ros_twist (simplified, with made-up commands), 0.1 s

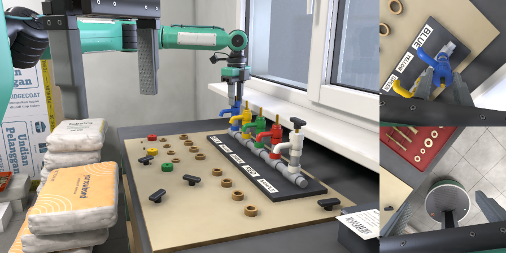R 557 -39 344, 0 0 -100, 0 -100 0, 110. L 437 789 163, 0 0 -100, 36 93 0, 33. Base. Camera 760 -305 403, -40 87 -28, 91 41 -2

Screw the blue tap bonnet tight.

right_twist: {linear: {x: 0.000, y: 0.000, z: 0.000}, angular: {x: 0.00, y: 0.00, z: 0.00}}
right_gripper: {position: 0.110}
left_twist: {linear: {x: 0.000, y: 0.000, z: 0.000}, angular: {x: 0.00, y: -0.01, z: -0.38}}
left_gripper: {position: 0.030}
cmd_vel: {linear: {x: 0.000, y: 0.000}, angular: {z: 0.00}}
